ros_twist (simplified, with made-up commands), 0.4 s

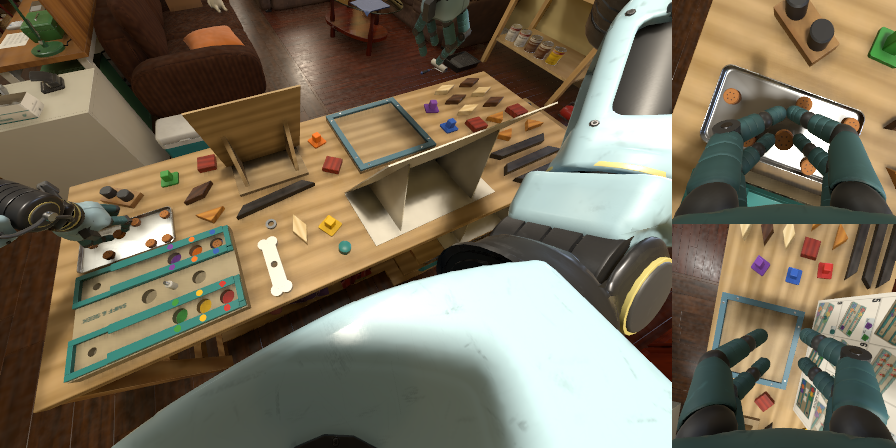R 544 -530 292, 6 -34 -94, -98 -17 0, 32, tips 19 -24 131, 19 24 131, -19 24 131, -19 -24 131. L 605 341 61, 41 11 -90, 26 -96 0, 0, tips 19 10 128, 19 -5 127, -19 -17 131, -19 18 131. Base. Camera 113 -31 556, 42 -23 -88, -47 -88 0

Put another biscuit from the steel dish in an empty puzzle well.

right_twist: {linear: {x: -0.001, y: 0.000, z: 0.000}, angular: {x: 0.00, y: 0.00, z: 0.00}}
right_gripper: {position: 0.033}
right_thumb: {thumb_x: 0.000, thumb_y: 0.000, thumb_z: 0.000}
right_index: {index_x: 0.000, index_y: 0.000, index_z: 0.000}
right_middle: {middle_x: 0.000, middle_y: 0.000, middle_z: 0.000}
right_ring: {ring_x: 0.000, ring_y: 0.000, ring_z: 0.000}
left_twist: {linear: {x: -0.156, y: -0.193, z: 0.044}, angular: {x: 0.02, y: 0.01, z: 0.02}}
left_gripper: {position: 0.000}
left_thumb: {thumb_x: 0.000, thumb_y: 0.000, thumb_z: 0.000}
left_index: {index_x: 0.000, index_y: 0.000, index_z: 0.000}
left_middle: {middle_x: 0.000, middle_y: 0.000, middle_z: 0.000}
left_ring: {ring_x: 0.000, ring_y: 0.000, ring_z: 0.000}
cmd_vel: {linear: {x: 0.000, y: 0.000}, angular: {z: 0.000}}
